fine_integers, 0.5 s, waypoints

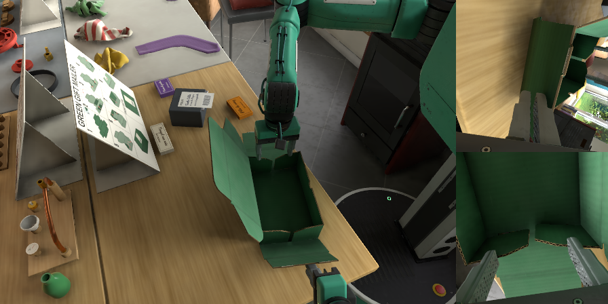R 545 -87 84, -1 -1 -100, 100 -1 -1, 80. L 547 256 96, -1 -81 -58, -1 -58 81, 5. Base. Camera 740 477 798, -7 -64 -77, -99 15 -3
54493,-8716,8387,-22360,-22042,193,7954,54721,25629,9638,21935,-201,6,526,0,0,0

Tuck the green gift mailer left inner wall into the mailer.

54462,-8739,7349,-22365,-22037,193,8041,54715,20855,10534,21240,-181,-28,6487,-11,2,5
